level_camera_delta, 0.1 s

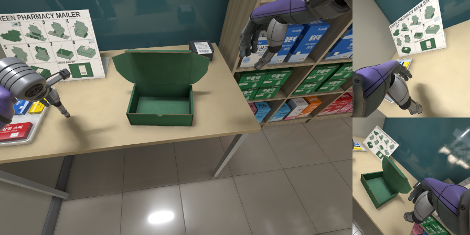R 172 206 319, -1 100 4, -38 -4 93, 34, tips 15 23 125, 21 71 126, 4 71 126, -12 72 122. L -407 418 351, 0 100 2, 74 1 -67, 75, tips 15 -1 125, 21 -92 126, 4 -92 125, -13 -92 122. Base. Head 0 54. Camera 544, 0 81 59, 100 0 0

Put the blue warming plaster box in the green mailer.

R501500500499500500501t500500500 L446504492499466501500t500500500i500500500m500500500r500500500 B500500500 E501500
